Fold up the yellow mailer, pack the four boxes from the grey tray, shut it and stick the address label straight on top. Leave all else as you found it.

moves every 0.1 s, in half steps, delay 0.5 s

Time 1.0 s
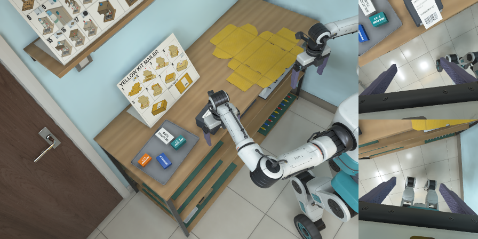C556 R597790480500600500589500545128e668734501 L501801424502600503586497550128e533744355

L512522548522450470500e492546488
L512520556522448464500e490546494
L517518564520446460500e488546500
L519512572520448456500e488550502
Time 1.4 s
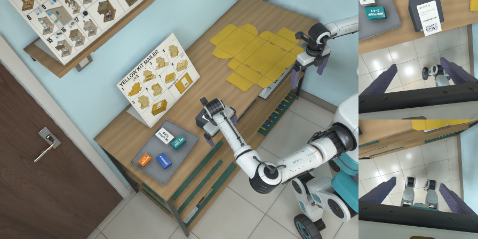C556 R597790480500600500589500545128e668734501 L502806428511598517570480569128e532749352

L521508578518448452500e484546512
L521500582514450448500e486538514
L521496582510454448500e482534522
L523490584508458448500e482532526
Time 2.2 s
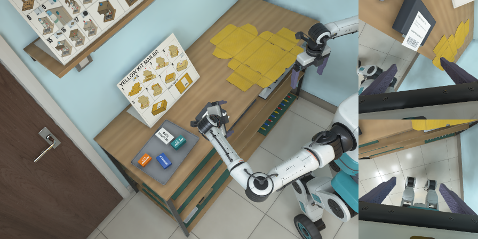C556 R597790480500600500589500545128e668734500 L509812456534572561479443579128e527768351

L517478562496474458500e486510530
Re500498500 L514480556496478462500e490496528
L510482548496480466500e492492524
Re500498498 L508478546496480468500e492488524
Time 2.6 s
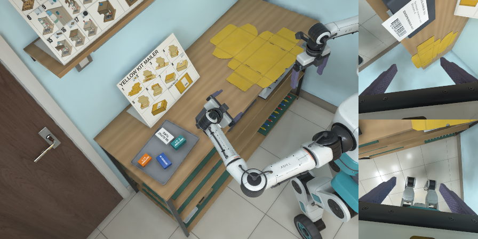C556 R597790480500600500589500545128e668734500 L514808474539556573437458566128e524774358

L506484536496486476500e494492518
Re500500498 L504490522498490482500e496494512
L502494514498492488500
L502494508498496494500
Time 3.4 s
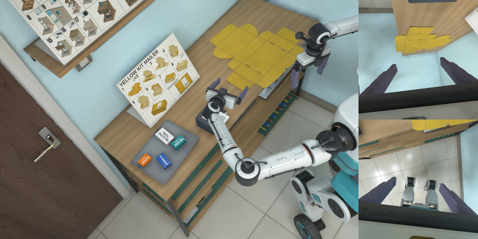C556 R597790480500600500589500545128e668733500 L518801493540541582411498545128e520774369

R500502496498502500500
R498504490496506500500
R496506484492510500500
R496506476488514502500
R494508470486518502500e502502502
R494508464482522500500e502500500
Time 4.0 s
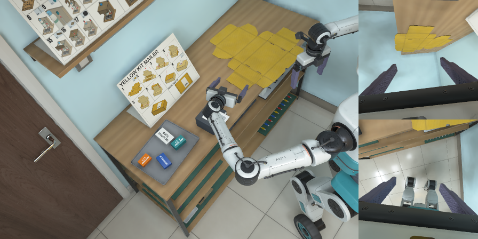C556 R597790480500600500589500545128e668733500 L518800494540541582410500544128e520774369

R492508458478528498500e500502500
R490506452474532498500e502502504 L500500502
R488504448472536496500e502502504
R486502444470542494500e502504504
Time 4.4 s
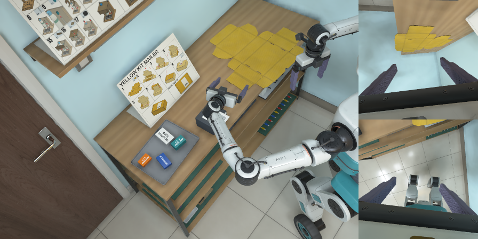C556 R596791476499600494592503538128e668735501 L518800494540541582410500544128e520774369

R483500438466546490500e502506504
R481494436462550488500e504506506
R477488436458554484500e504504506
R473482438456560478500e504506506
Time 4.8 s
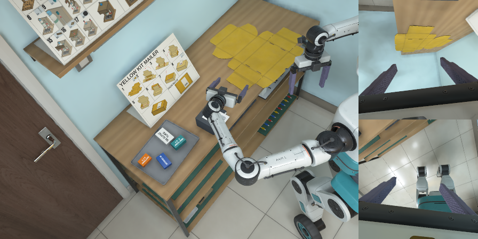C556 R594792467497598479598506518128e668735501 L518800494540541582410500544128e520774369

R469476442452564472500e504506506
R464470446450566468500e504506506
R456466454446568462500e504506506
R450462464442572457500e504508508
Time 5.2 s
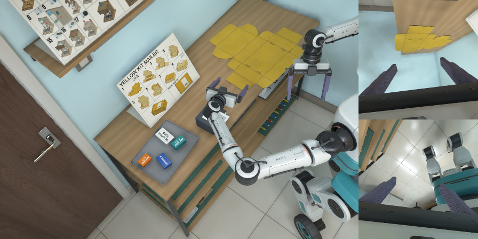C556 R591792454493590457598499483128e668735502 L518800494540541582410500544128e520774369

R444460476440574453500e506508508
R438460491438574447500e506508508
R434464505431574443500e504508508
R428470523427574439500e506506508
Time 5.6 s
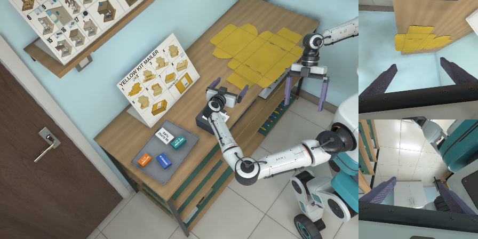C556 R584787441483573434577468445128e669736503 L518800494540541582410500544128e520774369

R426478541425574435500e504506506
R428490555421574433500e506506506
R433502565419574433500
R441514571419572435500
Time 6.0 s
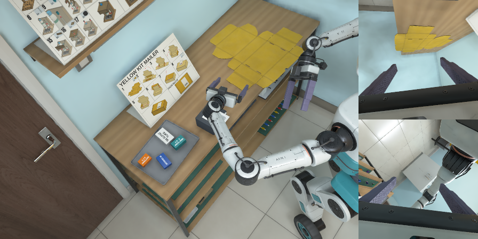C556 R572779436464549420522422442128e670738504 L518800494540541582410500544128e520774369

R451526570419570435500
R463540566421568437500
R477550560425566441500
R490558554430566445500
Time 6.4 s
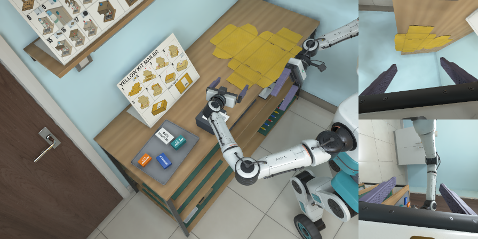C556 R557774443439529426459409499128e670739505 L518801494540541582410500544128e520774369

R500562554432568447500
R509566564434574449500e502492496
R513564584436582455500e500494496
R515554604442586463500
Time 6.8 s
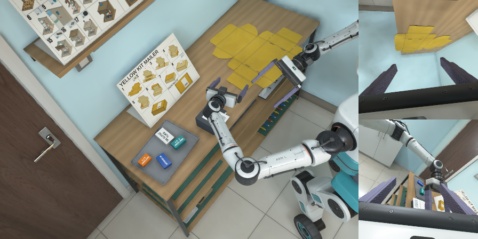C556 R545780458418527449442458570128e671739505 L518800494540541582410500544128e520774369

R515540622452586470500
R517526632462584476500e494516508
R525520630466578480500e494526512
R537520618468572480500e494524510
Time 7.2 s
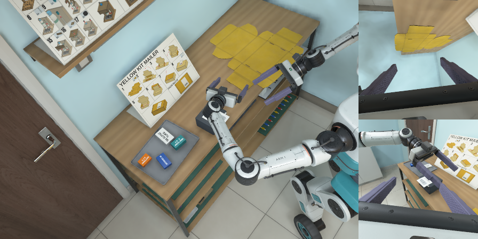C556 R545793471412542477485522596128e672737505 L518800494540541582410500544128e520774369

R549524600468568478500e492524508
R559528579468564478500e492522508
R565530561468558478500e494522508
R568530543468552478500e496520508
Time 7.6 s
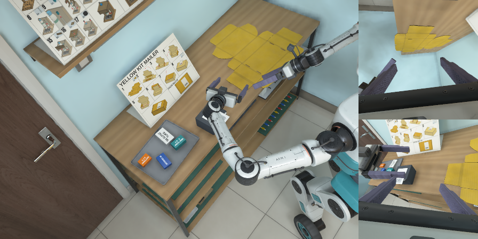C556 R548802496421560512550552570128e671739505 L518800494540541582410500544128e520774369

R568528525468546476500e496520506
R566524513470540476500e494518504
R564522503472536478500e496516504
R562520497474532478500e496516504
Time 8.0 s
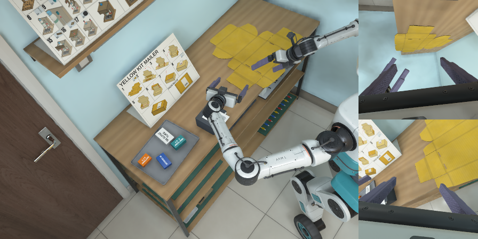C556 R558808518444577530583552521128e670744508 L518800494540541582410500544128e520774369

R558518495476528478500
R550514492478524480500
R544510492480520484500
R540508492484516486500
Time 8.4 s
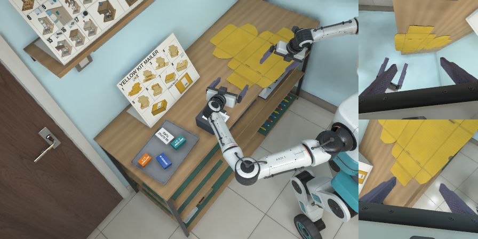C556 R573814525469592525590537478128e669749509 L518800494540541582410500544128e520774369

R534506494486512486500 L500500500
R526504492490508488500
R516502494492506492500
R510502498496504496500
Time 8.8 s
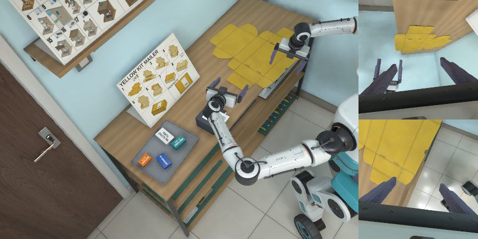C556 R585817524488599512587516453128e668752510 L518800494540541582410500544128e520775369

R504500500
R502500500
hold
hold
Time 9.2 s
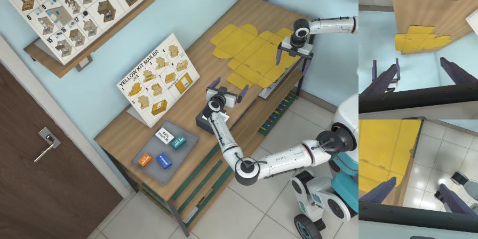C556 R592819523498600502583503444128e668753510 L518800494540541582410500544128e520775369

hold
B506500498
B519500492
B534500486
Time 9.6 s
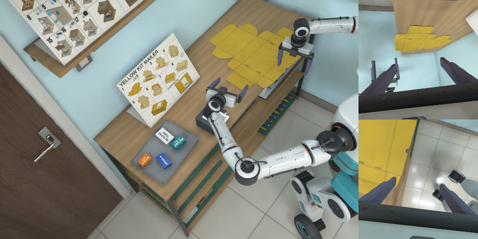C556 R594819522500600500582500442128e668754511 L518800494540541582410500544128e520775369

B547499481
B555499479
B557499478
B553499479
B546499481
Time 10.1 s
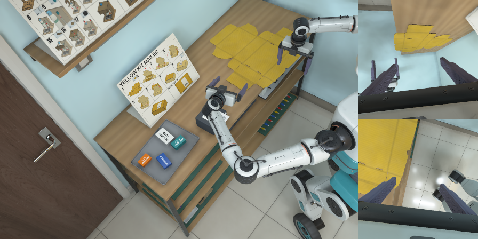C556 R594818525500600501581501442128e668754513 L518800498541541582411500545128e518775373

B534499486
B519500492
hold
hold
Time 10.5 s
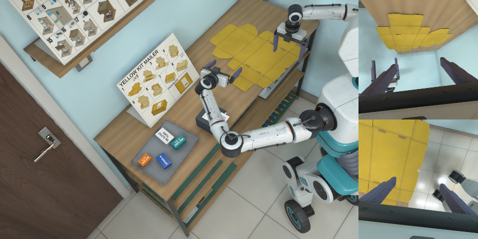C556 R591819549500600500578500437128e665754533 L514801527546541579414500550128e507775402

hold
hold
hold
hold
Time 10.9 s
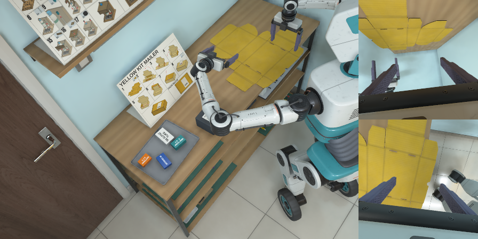C556 R591819567500600500575500433128e664754546 L513801548550541576416500554128e500774423

R498514506 L496514510500500500484
R496534512 L494532520500500500460
R492562522 L490552532500500500460
R492580530 L486562540500500500460
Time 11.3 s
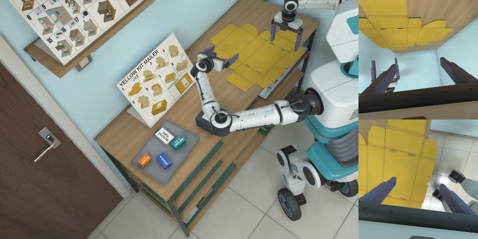C556 R591819566500600500575500434128e664754546 L513800547549541577416500554128e500775422

R490590534 L484568544
R490590532 L486570544500498500460
R492576524e478540496 L486568544500498502460e502536554
R494558516 L486564544500500502460e506546554
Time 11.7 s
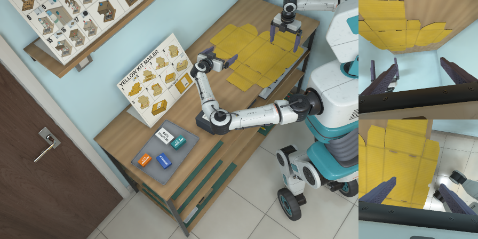C556 R591824568500600500575500433128e663756546 L512805550550541577416500554128e500775425

R498540510 L488556534500500500460e508542544
R500528502500502500500 L490538524500498500469e506530532
R500514500 L496518512e504516514
hold
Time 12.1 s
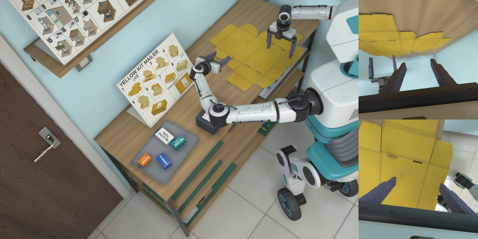C556 R589843574500600500575500433128e658767547 L509820559550541577416500554061e499778436

L498502502
hold
hold
hold
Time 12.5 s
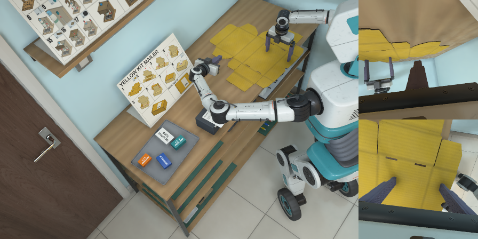C556 R588849576500600500575500433128e656772546 L507830566550541577416500554000e500787445

R508512494500500500500 L498504500
R516512490500498500500 L498508502
R522512486 L500510502
R522512486500498500500 L502508502e502514500
R514512490 L500506500
R508512494498498498500
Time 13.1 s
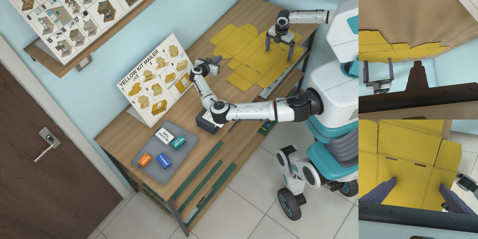C556 R588849576500600500575500433128e656772546 L507830566549541577416500554000e501788446

hold
hold
R506510496504498504500
R506510498510498510500
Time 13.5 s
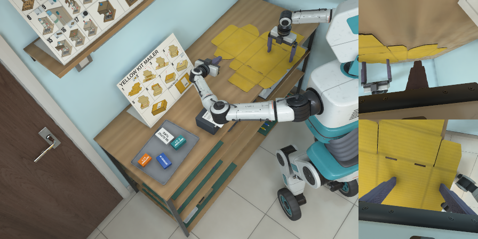C556 R591849574499600501575501434128e661770548 L506832566549541577416500554000e501789446

R504506498516500516500
R504506500520500522500
R504506500520500524500
R504508500520498524500 L502504504
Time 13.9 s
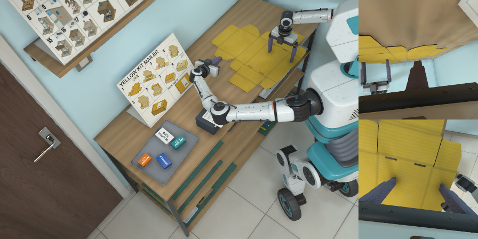C556 R591850574499600501576501434128e662770548 L506832566549541577416500554000e501790446

R504510500518498520500e548490506 L510512518
R502512500514500516500 L518522534500502500500e512526528
R502516502508500510500 L532534556e520542552
L541544572e531550566
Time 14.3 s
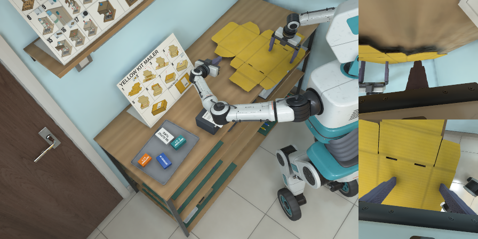C556 R591848574487598512574517436128e672767551 L506832566549541577416500554000e501790446

L549542582e537542572
R500520502500500500500 L549538578
R500520502496500494500 L541528564
R500522502490500486500 L526520546
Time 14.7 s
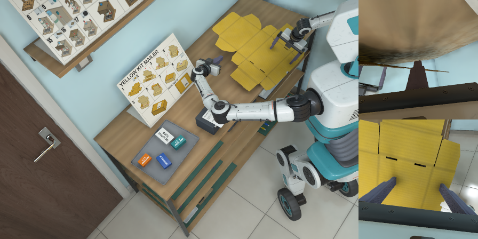C556 R592847573473593524571536439128e682764552 L509834569550541577416500555000e502792449

R500520502486500482500 L512512524
R500512502486500484500
R500494502494496490500
R500476502506488496493
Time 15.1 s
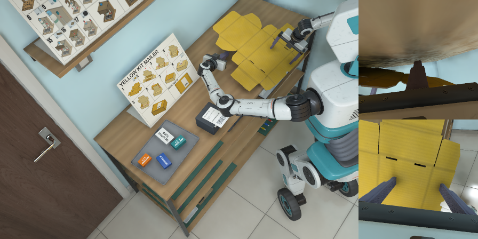C556 R592847573472593524570537439128e683764553 L519843585550540576417500555000e510801464

R496474502518472498500
R494486500526458496487e504474496
R492494502530446494500
R490494502534438492494
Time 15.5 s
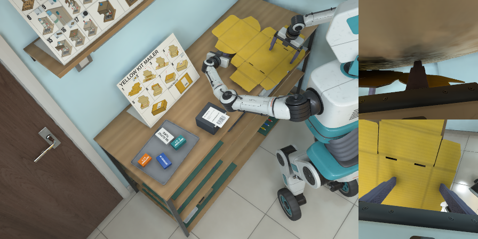C556 R592848573484598513574521436128e674766552 L522845591550541577416500555000e513803470

R490492500536436492500
R488494498536436492493e510480498
R488494500536436492500e510480498
R488494498536436492494e514482498
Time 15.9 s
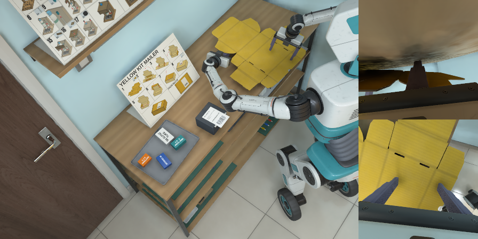C556 R591844574485597521586523454115e674762551 L522845591550541577416500555000e513803470

R486494498536438492500
R486492498534440492496
R488498496528448492500
R492506496522460494500
